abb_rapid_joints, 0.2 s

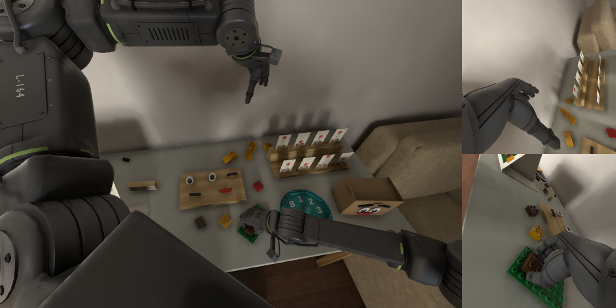R joints 66 19 -112 108 -139 35 -157, 321 86 784, 2 1 -100, 7 100 1, 26, tips 14 18 104, 20 57 105, 5 57 105, -9 36 47, -18 35 43. L joints 127 54 -114 113 81 -68 61, 530 208 1142, 0 0 -100, -100 0 0, 81, tips 13 10 103, 18 -89 104, 3 -90 105, -11 -90 102, -24 -88 86. Torso joints 741. Base. Head 31 50. Camera 120 41 1407, 55 33 -77, 52 -86 0
T_ROB_R: MoveAbsJ [66.2,18.9,-112.3,107.9,-138.5,35.2,-157.0], vmax, fine, tool0;
T_ROB_R: g_MoveTo 26.1;
T_ROB_R: Set_thumb [13.6,18.4,104.3];
T_ROB_R: Set_index [19.8,57.3,105.3];
T_ROB_R: Set_middle [5.3,56.8,104.9];
T_ROB_R: Set_ring [-8.7,35.7,46.7];
T_ROB_R: Set_little [-18.3,34.8,43.1];
T_ROB_L: MoveAbsJ [127.4,53.6,-113.7,113.0,80.6,-68.5,61.1], vmax, fine, tool0;
T_ROB_L: g_MoveTo 80.6;
T_ROB_L: Set_thumb [12.6,10.3,103.3];
T_ROB_L: Set_index [17.7,-89.0,104.3];
T_ROB_L: Set_middle [3.3,-89.5,105.2];
T_ROB_L: Set_ring [-10.5,-90.1,102.1];
T_ROB_L: Set_little [-23.7,-87.9,85.7];
Set_torso [741.4];
Set_base [0.0,0.0,0.0];
Set_head [31.0,50.3];

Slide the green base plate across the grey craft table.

T_ROB_R: MoveAbsJ [66.1,18.8,-112.3,107.8,-138.6,35.2,-156.9], vmax, fine, tool0;
T_ROB_R: g_MoveTo 30.6;
T_ROB_R: Set_thumb [13.5,15.9,104.1];
T_ROB_R: Set_index [19.8,60.2,105.4];
T_ROB_R: Set_middle [5.4,59.5,104.7];
T_ROB_R: Set_ring [-9.0,35.1,47.0];
T_ROB_R: Set_little [-17.9,34.8,43.2];
Set_base [-0.1,0.1,0.0];
